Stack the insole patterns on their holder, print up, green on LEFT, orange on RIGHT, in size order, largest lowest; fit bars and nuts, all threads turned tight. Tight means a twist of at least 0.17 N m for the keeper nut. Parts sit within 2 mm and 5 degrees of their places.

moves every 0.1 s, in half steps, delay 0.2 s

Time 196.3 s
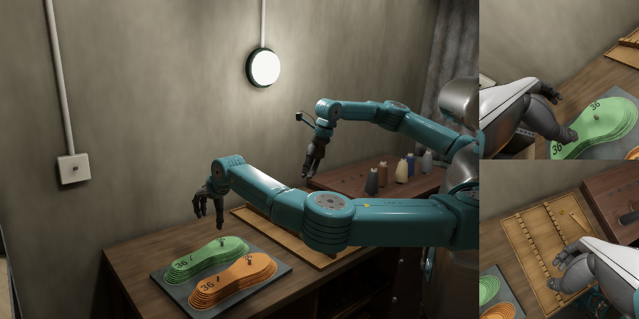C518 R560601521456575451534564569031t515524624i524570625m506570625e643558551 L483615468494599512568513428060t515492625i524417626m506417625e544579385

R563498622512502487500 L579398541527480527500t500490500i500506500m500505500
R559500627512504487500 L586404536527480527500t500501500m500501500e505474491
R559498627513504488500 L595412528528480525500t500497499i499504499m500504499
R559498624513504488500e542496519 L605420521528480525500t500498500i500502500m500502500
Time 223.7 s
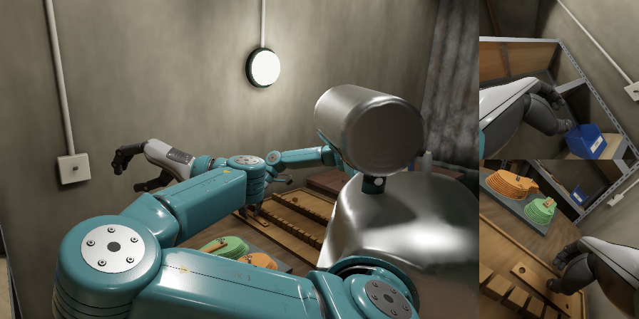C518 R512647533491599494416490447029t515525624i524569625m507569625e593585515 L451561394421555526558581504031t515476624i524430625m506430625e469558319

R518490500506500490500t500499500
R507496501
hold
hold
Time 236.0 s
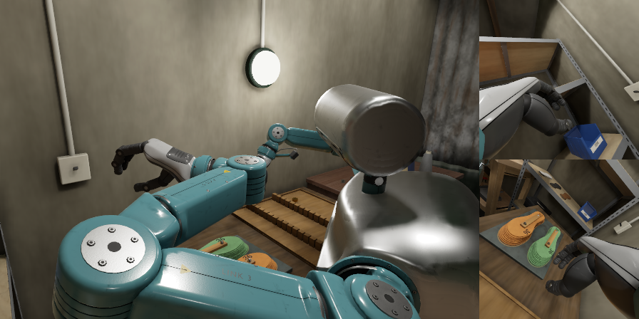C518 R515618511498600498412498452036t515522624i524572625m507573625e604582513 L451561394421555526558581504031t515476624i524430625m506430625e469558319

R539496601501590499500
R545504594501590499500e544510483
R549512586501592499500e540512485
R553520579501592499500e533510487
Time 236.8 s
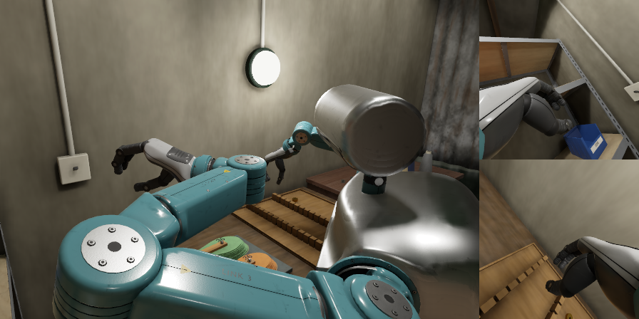C518 R536621550498600500435499576036t515522624i524572625m507573625e621584506 L451560394421555526558581504031t515476624i524430625m506430625e469558319

R565536565500592497500
R562534566500590497500
R561530570500592497500
R555528573501590496500
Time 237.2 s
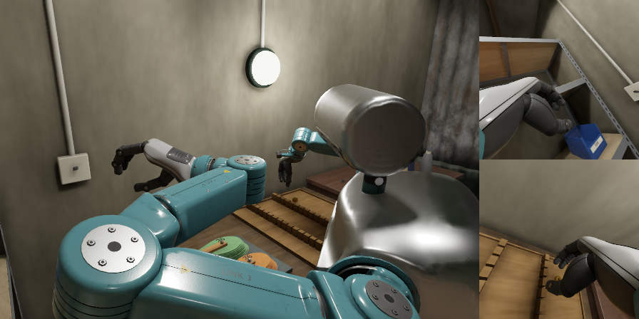C518 R550628564498600499497500600036t515522624i524572625m507573625e618584507 L451561394421555526558581504031t515476624i524430625m506430625e469558319

R550530571501584496500
R541532563500574497500
R528528544500550497500
R513522522500526497500
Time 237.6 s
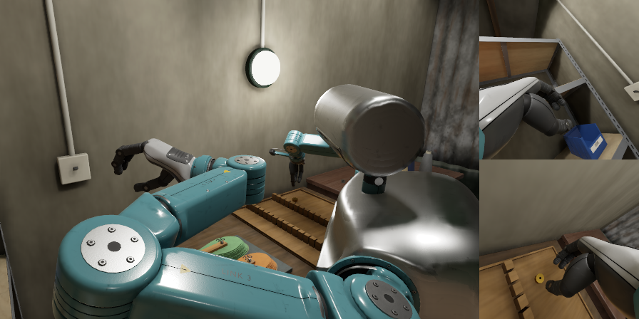C518 R562634579499600500556501583036t515522624i524572625m507573625e606583512 L451561394421555526558581504031t515476624i524430625m506430625e469558319

R503512508501510499500
R499504501
hold
hold
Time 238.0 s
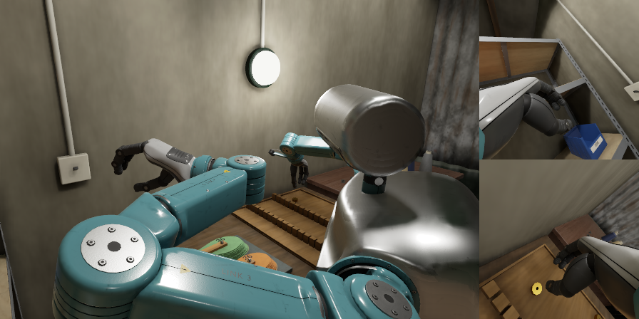C518 R563637582499600500566500575036t515522624i524572625m507573625e602584513 L451561394421555526558581504031t515476624i524430625m506430625e469558319

R496512496499500499500
R491524489
R486536482
R485546478499502499500
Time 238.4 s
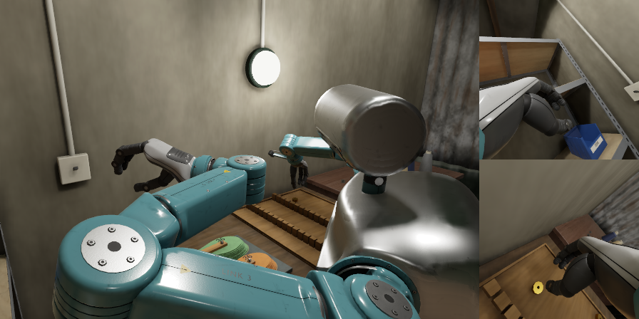C518 R563640581500600500566500575036t515522624i524572625m507573625e601584514 L451561394421555526558581504031t515476624i524430625m506430625e469558319

R488546484
R494540492500500500500t500502500i500498500m500498500
R500534497t500505500i500496500m500495500
R500528500i500496500
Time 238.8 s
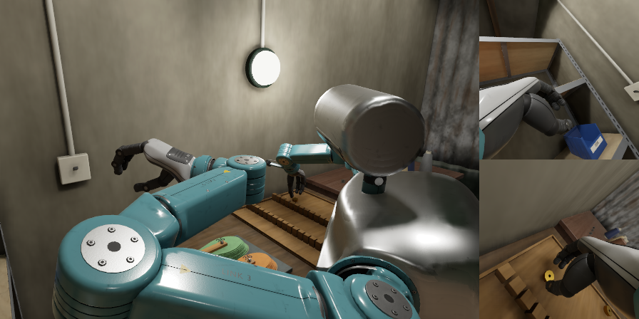C518 R560649578501600499566500575035t515522624i524572625m507573625e599585514 L451561394421555526558581504031t515476624i524430625m506430625e469558319

R500516500i500496500m500495500
R500506500t500503500i500496500m500495500
R500502500i500496500m500495500
Rt500503500i500496500m500495500
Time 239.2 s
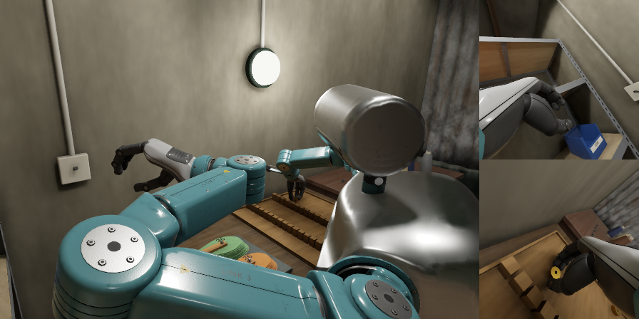C518 R560653578500600500566500575025t515527624i524567625m507566625e599586514 L451561394421555526558581504031t515476624i524430625m506430625e469558319

Rt500503500i500496500m500495500
Rt500499500i500496500m499500500
Rt500499500i500500501m500499500
Rt501506499i500498500m500497499
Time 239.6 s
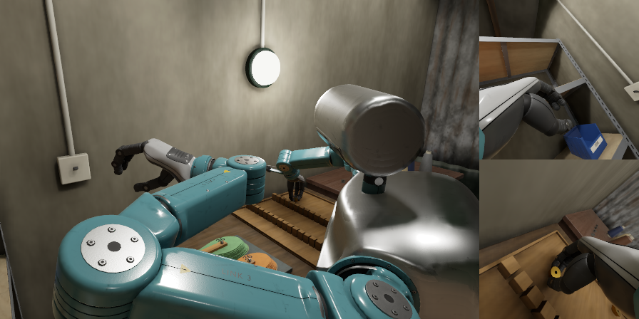C518 R560653578500600500566500575020t515528624i524563625m507562626e599586514 L451561394421555526558581504031t515476624i524430625m506430625e469558319

R500498500t501513497i499496498m500494498
R500482500t501509498i499496498m499496498
R499464499500498500500t501509498i499496498m499495498
R488450489500488500500i499495499
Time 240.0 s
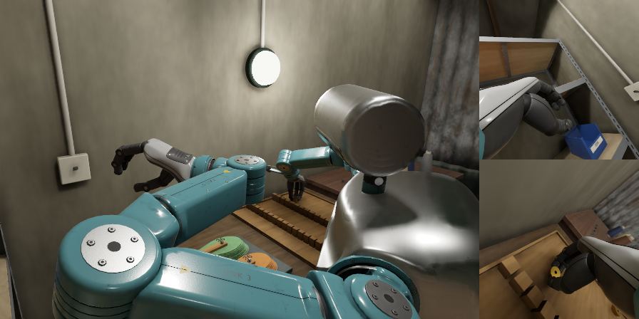C518 R560652578500600499566500575017t515530624i524563625m506561625e599586514 L451561394421555526558581504031t515476624i524430625m506430625e469558319

R476444476500472500500t500510497i499494498m500495498
R452460455500448500500t500511497m500495498
R432480438500426500500m500494498
R418492430499414499500t501512497i499494498
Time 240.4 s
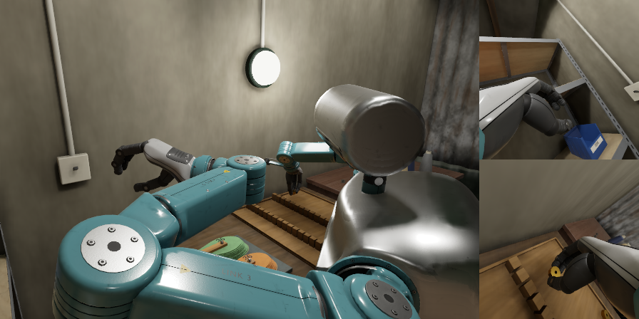C518 R555642573500600500549500587017t515530624i523562625m506561625e605584513 L451560394421555526558581504031t515476624i524430625m506430625e469558319

R409492430499408499500t501514496i499493498
R402494432499406501500t501515496i499492498m500493497
R401494434499406501500
R400494435497404500500
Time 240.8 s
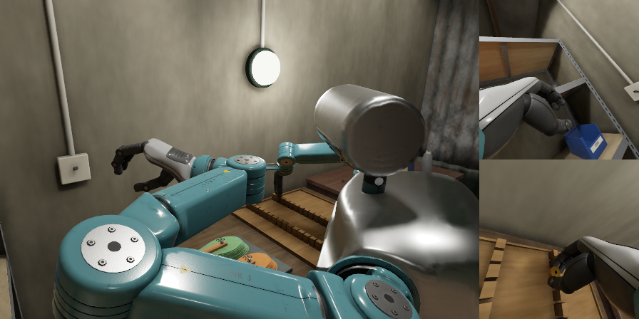C518 R536640558501600501485500599016t515530624i524562625m506560625e609583511 L451561394421555526558581504031t515476624i524430625m506430625e469558319

R400494435497404500500
R404494431497406503500
R408492426497406503500
R413492420499406501500e448498513
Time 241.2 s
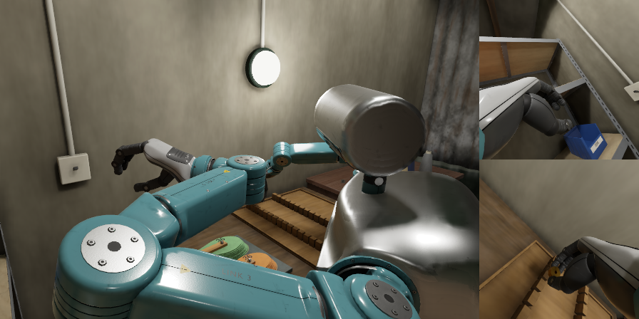C518 R515638544501600501425501566016t515530624i524562625m506560625e604584513 L451561394421555526558581504031t515476624i524430625m506430625e469558319

R418494414499406501500e441494512
R428492407499406501500e433494510
R436494398499406501500
R442492390497404500500
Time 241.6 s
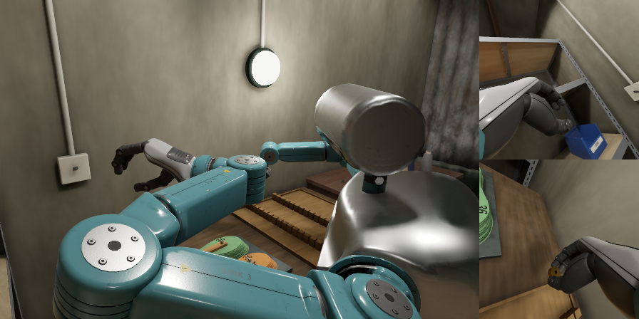C518 R498637526501600501400501503016t515530624i524562625m506560625e592583515 L451561394421555526558581504031t515476625i524430625m506430625e469558319

R448492384497404500500
R452494380499406501500
R456494375500406500500e395504482
R458492375500406500500e384500472
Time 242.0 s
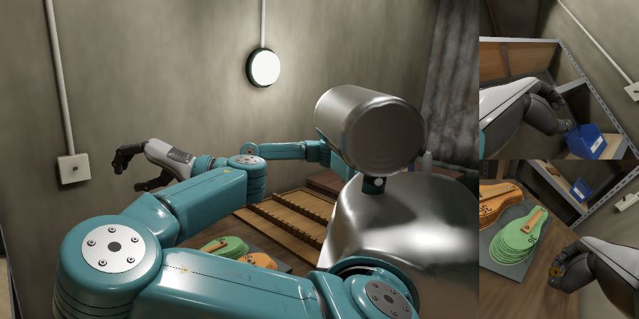C518 R486635502500600501422501437016t515530624i524562625m506560625e574584515 L451560394421555526558581504031t515476624i524430625m506430625e469558319

R458492375500406500500e379502459
R454494380499406499500e373504441
R450496384499408499500e365502420
R451502395499414501500e372504406
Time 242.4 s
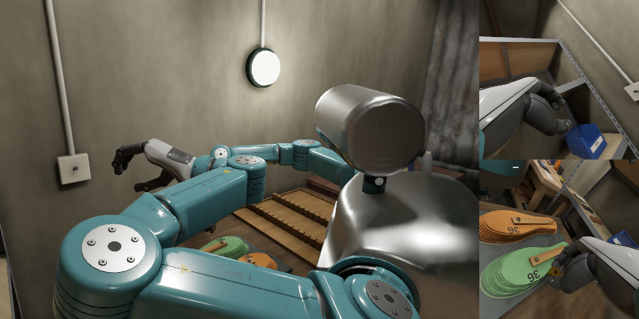C518 R477634475500600501481501402016t515530624i524562625m506560625e548585506 L451561394421555526558581504031t515476624i524430625m506430625e469558319

R456508408499424501500e389506399
R469514438500448500500
R482514466501472501500
R492510488501490501500
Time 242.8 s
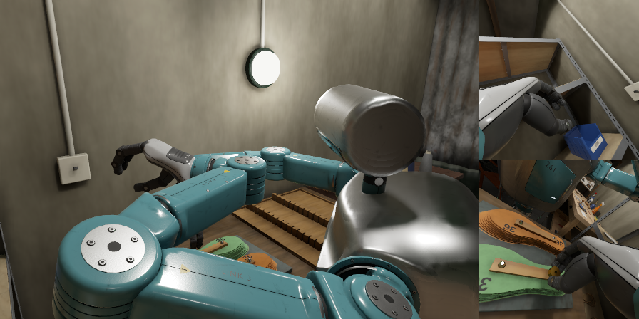C518 R468635456500600499534499406016t515530624i524562625m506560625e525586487 L451561394421555526558581504031t515476624i524430625m506430625e469558319

hold
hold
R500500500500500500500
hold
R500502500
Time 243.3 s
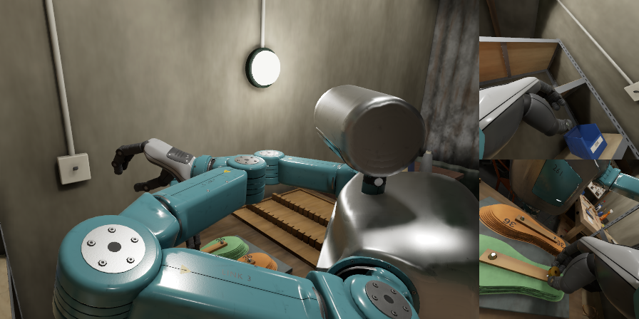C518 R467636455500600500538500408016t515530624i524562625m506560625e523586485 L451561394421555526558581504031t515476624i524430625m506430625e469558319

R499506501
R497508500
R499506499
R499506499
R500508500
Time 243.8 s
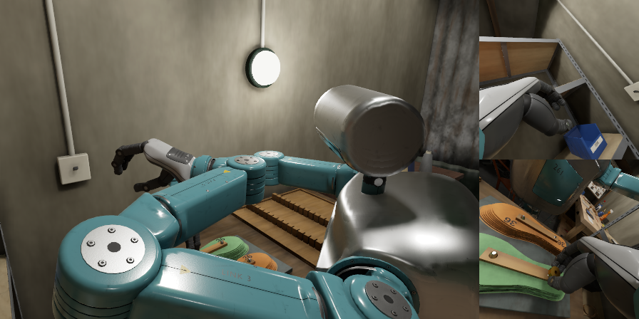C518 R467638455500600500538500408016t515530624i524562625m506560625e523587484 L451561394421555526558581504031t515476624i524430625m506430625e469558319

R500508500
R500506500
R500504500
hold
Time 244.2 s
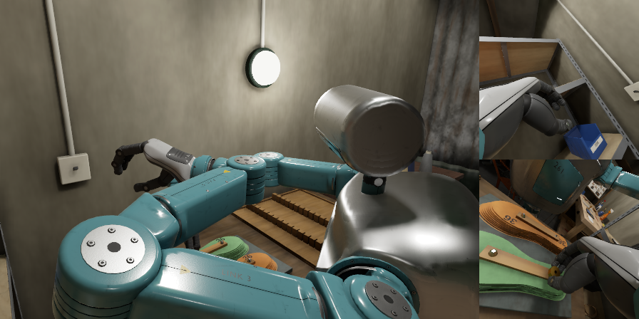C518 R466639455500600500538500408015t515530624i524562625m506559625e523588484 L451561394421555526558581504031t515476624i524430625m506430625e469558319

hold
R500502500500546500500
R499502501500594500500e573498583
R500500503500616500500
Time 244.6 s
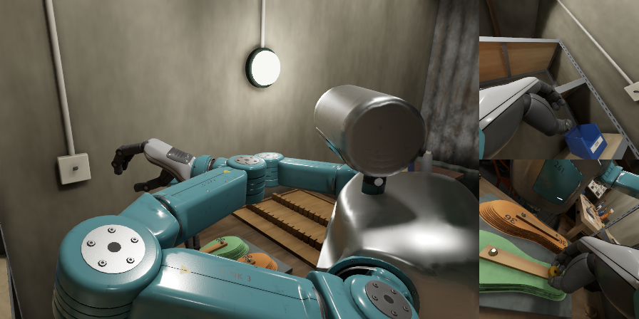C518 R466640455500600501527501404015t515530624i524562625m506559624e525588487 L451561394421555526558581504031t515476624i524430625m506430625e469558319

R500500503500616500500
R499500501499604501500e567468554
R500500500499590501500
R500500500499582501500e535450521
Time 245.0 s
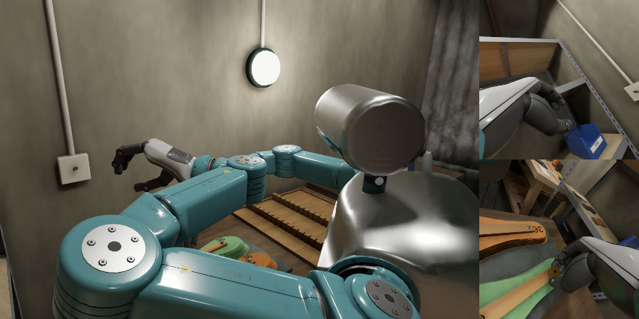C518 R466640455500600501448501414015t514530624i524562625m506559624e542584503 L451561394421555526558581504031t515476624i524430625m506430625e469558319

R500500500497578500500
R500500500497574500500e510474504
R500502500499574499500e500498500
R500502500500580500500
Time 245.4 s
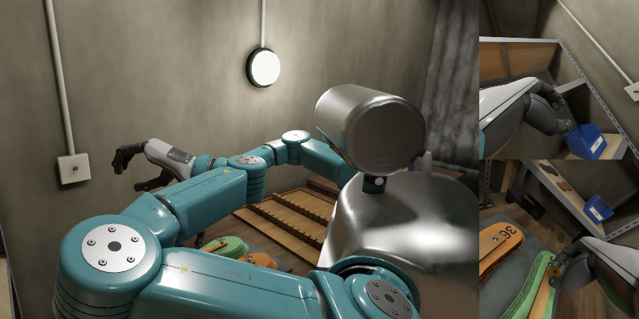C518 R467640455500600500410500456015t513530624i524562625m506559624e547576505 L451560394421555526558581504031t515476624i524430625m506430625e469558319

R500500500500588500500
R500500500500596500500
R499502501500606500500
R497500500501614501500e425498439
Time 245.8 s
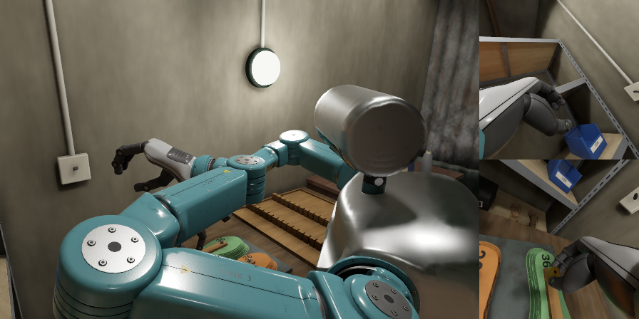C518 R467640455500600500401500517015t513530624i524562625m506559624e542577503 L451560394421555526558581504031t515476625i524430625m506430625e469558319

R500500500503618500500t504516495i499494498m500495498
R500500500501618499500
R500502500501618499500e431506418
R500502500501618499500e438474410
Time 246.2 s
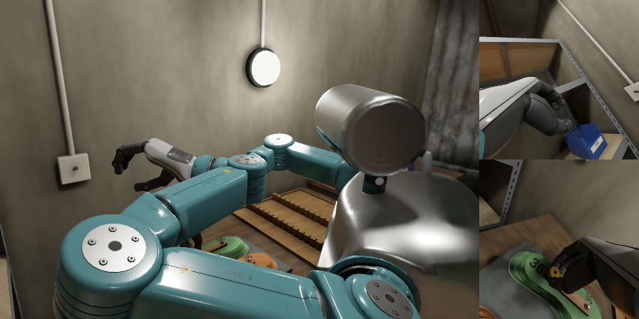C518 R467640455499600499447500585015t512530624i524561625m507559624e527578490 L451560394421555526558581504031t515476624i524430625m506430625e469558319

R499500499501618499500e446472410
R499500499501620499500e457488416
R500500500501618499500t506516495e464492420
R499498499501596499500e476494436
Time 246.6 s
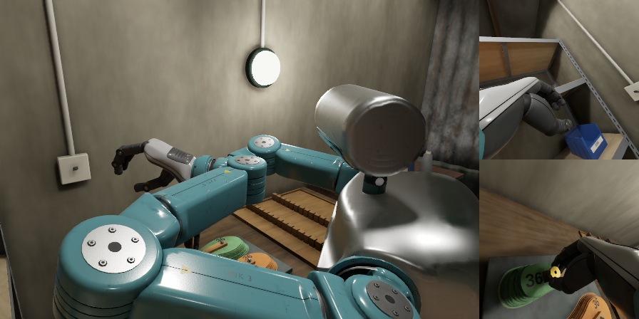C518 R467640455499600500529500596015t512530624i524561625m507560625e516574472 L451560394421555526558581504031t515476624i524430625m506430625e469558319

R497494500500552500500
R499492501
R500494503499504499500
Rt507515496i498493498
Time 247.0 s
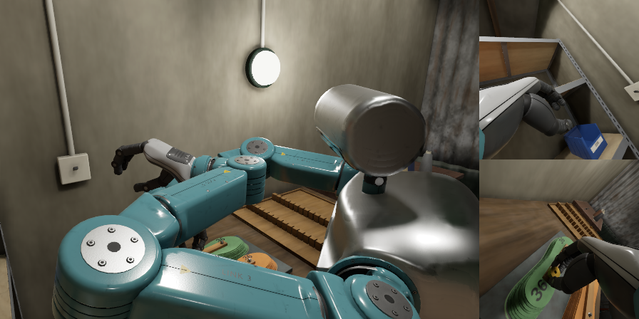C518 R467639455499600501567500574015t513531624i524562625m507560625e513574464 L451560394421555526558581504031t515476624i524430625m506430625e469558319

hold
hold
R497498503499498499500t503509498i500496499m500496499
R496500502499496499500t500501500i501500500m500501500
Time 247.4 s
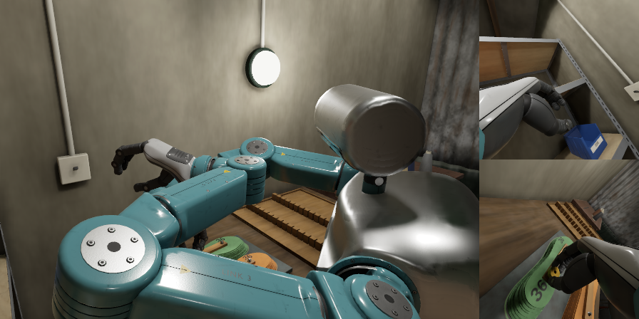C518 R467639455499600500567500574016t514530624i523562625m507560625e513574464 L451560394421555526558581504031t515476624i524430625m506430625e469558319

R496500502500494500500t499499500i500501500
R497502500500492500500t500499500i500502500m500502500
R499500499499490499500t500498500i500502500m500502500
R501500499499484499500i500503500m500502500
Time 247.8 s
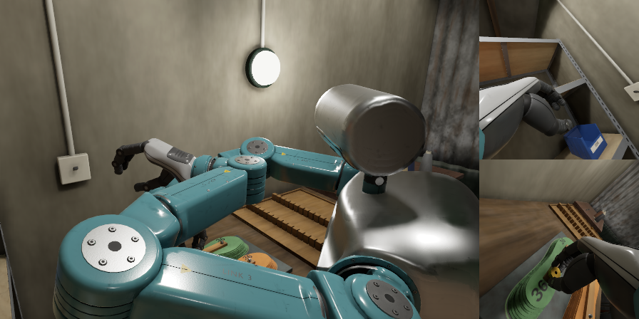C518 R467640455499600501564500577020t513528624i524563625m507563625e513573465 L451560394421555526558581504031t515476624i524430625m506430625e469558319

R500500500499450499500t500497500i500504500m500503500
R500500500499410499500t500498499m500503499
R501500499500392500500m500501500e530454548
R501500499500388500500t501500500m500502500
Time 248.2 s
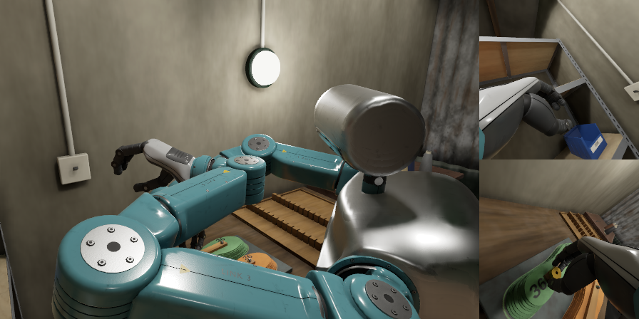C518 R467640455500600500532500595026t513526624i524567626m507566625e515570469 L451561394421555526558581504031t515476624i524430625m506430625e469558319

R500500500500388500500t502500501
R500500500500390500500e551474569
R500498500500390500500m500501500
R503500500500388500500e564490573
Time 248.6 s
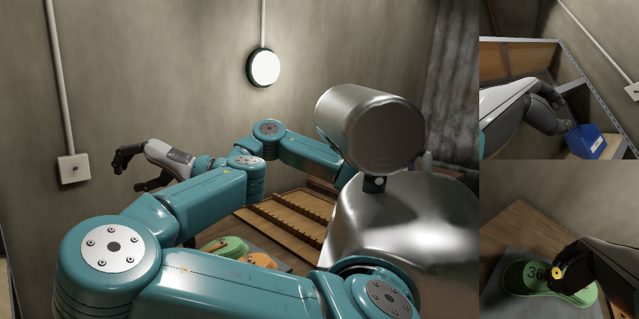C518 R467640455499600500452500588027t514525624i524568626m507568625e525562482 L451561394421555526558581504031t515476624i524430625m506430625e469558319

R501500501499388499500
R501500501499392499500e565502560
R500502500500404500500
R499500501499416501500e535492523
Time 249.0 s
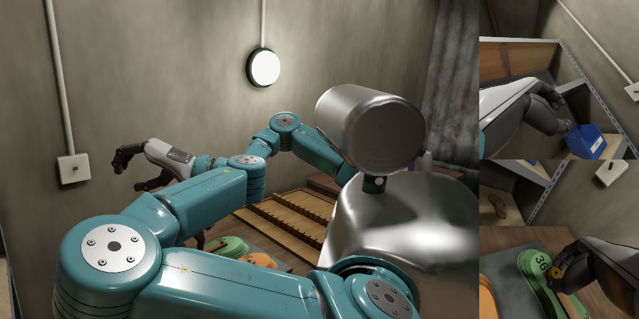C518 R467640455501600501403500524027t514526625i524568626m507568625e538561496 L451560394421555526558581504031t515476624i524430625m506430625e469558319

R499500501499424499500
R499498501499434499500
R496498502499442501500
R496500502499444501500e510558525
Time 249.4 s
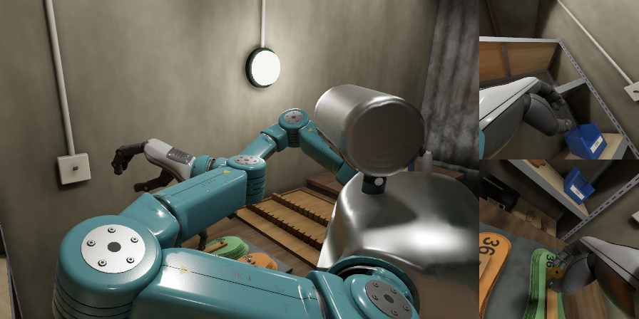C518 R467640455501600501405501468027t514526625i524568626m507568625e543559499 L451560394421555526558581504031t515476624i524430625m506430625e469558319

R499500501500442500500e509582529
R500502503500430500500e501596520
R500500500500420500500e483596501
R501502501500412500500
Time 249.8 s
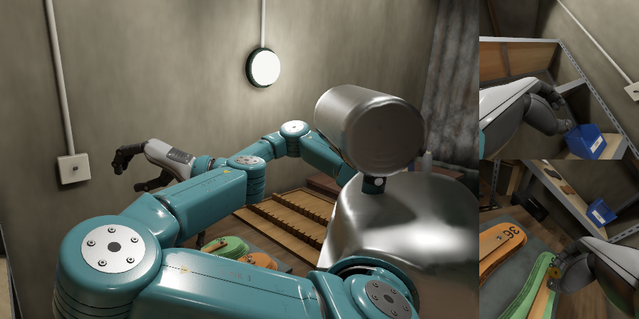C518 R467639455500600500428500430027t515526625i524568626m507568625e544574504 L451560394421555526558581504031t515476624i524430625m506430625e469558319

R500500500500400500500
R499500499500390500500t501506500i500494500m500495500
R500500497500386500500
R500500497500404500500t500505500i500494500m500495500
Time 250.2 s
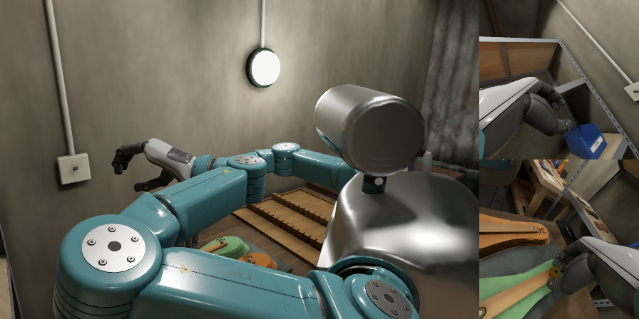C518 R467640455500600500492500400025t515527625i524567626m507567625e534586496 L451560394421555526558581504031t515476624i524430625m506430625e469558319

R500500497501442501500t500499500i500499500m500495500e456492447
Rm500495500
R500500500504500501500t500503499i500498499m500499499
R499500501503530500500t500510498i499495499m500498499
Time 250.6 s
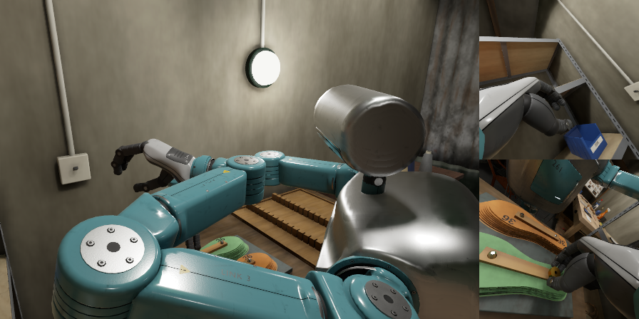C518 R467640454500600499537499407020t515527625i524563626m507561626e523587485 L451561394421555526558581504031t515476624i524430625m506430625e469558319

R497500503503574500500t501515496i499493498m499496498
R500500503501606499500e577490582
R501498501500616500500t503513497i499492498
R500498500499610501500t504514496i498491497m500494497e576464559
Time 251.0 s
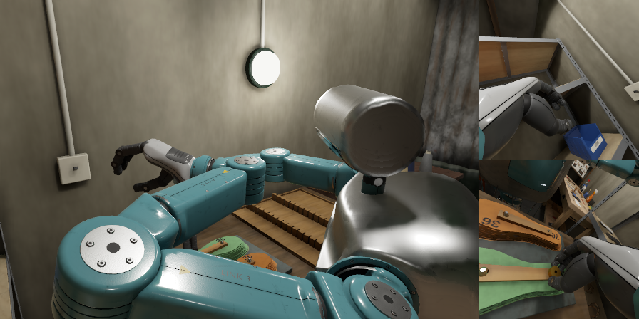C518 R467640455500600501492501400016t513531624i524562626m506561625e533586496 L451561394421555526558581504031t515476624i524430625m506430625e469558319

R500498500497592503500t504516495i498490497
R501498499499578501500e534450519
R501498499499574501500t505516495
R501498499500570500500
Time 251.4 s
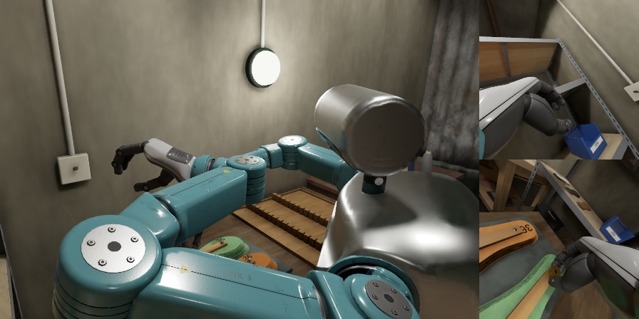C518 R467640455500600501429501429015t513531624i524562626m506560625e545578504 L451561395421555526558581504031t515476624i524430625m506430625e469558319

R501498499500568500500e501482499
R500498497500568500500
R500498497500576500500
R500498497501588501500
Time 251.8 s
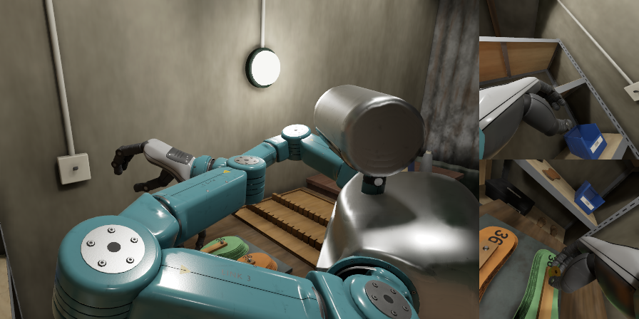C518 R467640455501600500404501473015t513531624i524562626m506561625e546572505 L451561395421555526558581504031t515476624i524430625m506430625e469559319

R498498496501598501500
R497498497501608501500e436500451
R497498497501616501500
R497498497503620500500e420502421
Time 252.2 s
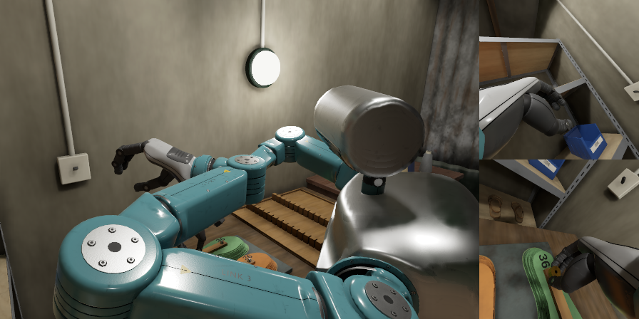C518 R467640455501600499409501541015t513531624i524562626m506561625e537573498 L451560395421555526558581504031t515476624i524430625m506430625e469558319

R497498497503622500500t506516495i498489496
R497498497503620500500e434506415
R497498497503610500500t505512497i498493498m500496499e447492418
R497496497503572500500t501503500i499498500m500499500
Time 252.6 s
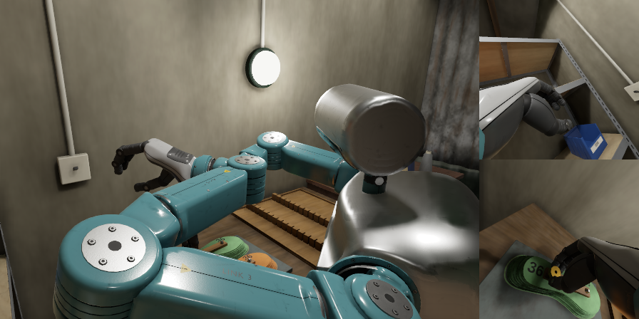C518 R467640455500600499474501597015t513531624i524561625m506560624e522574483 L451561394421555526558581504031t515476624i524430625m506430625e469558319

R496496499503532500500t500499500i500501500m500501500
R497498500t500499500i500501500
Rt501498499i500502499m500501499
Rt501498500i500503500m500502500
